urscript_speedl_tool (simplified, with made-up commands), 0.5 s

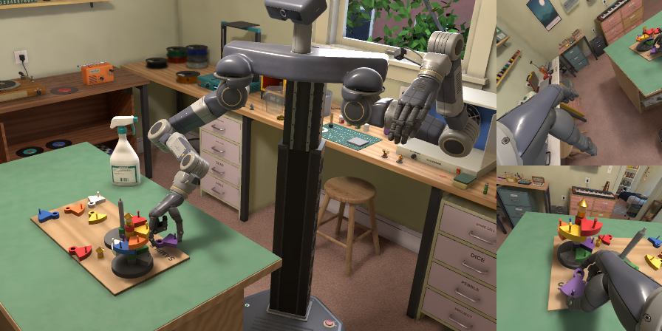R -219 831 1263, 14 89 -43, -95 0 -32, 39, tips 15 9 124, 15 84 125, 6 44 68, -10 40 60, -21 40 55. L 403 448 1196, -6 100 0, 63 4 77, 96, tips 15 12 123, 21 -106 124, 4 -106 125, -13 -107 122, -28 -104 102. Base. Camera 885, 1 42 91, 100 -3 0

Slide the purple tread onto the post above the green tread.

right: speedl(in_tool([-0.003, 0.017, -0.174, 0.30, -0.01, -0.61]), a=5)
right: rq_move(190)
right: set_thumb([0.000, 0.000, 0.000])
right: set_index([0.000, 0.000, 0.000])
right: set_middle([0.000, 0.000, -0.005])
right: set_ring([0.000, 0.002, -0.005])
right: set_little([-0.001, 0.003, -0.006])
left: speedl(in_tool([0.001, 0.000, 0.000, 0.00, 0.00, 0.00]), a=5)
left: rq_move(0)
left: set_thumb([0.000, 0.000, 0.000])
left: set_index([0.000, 0.000, 0.000])
left: set_middle([0.000, 0.000, 0.000])
left: set_ring([0.000, 0.000, 0.000])
left: set_little([0.000, 0.000, 0.000])
set_base([0.000, 0.000, 0.000])
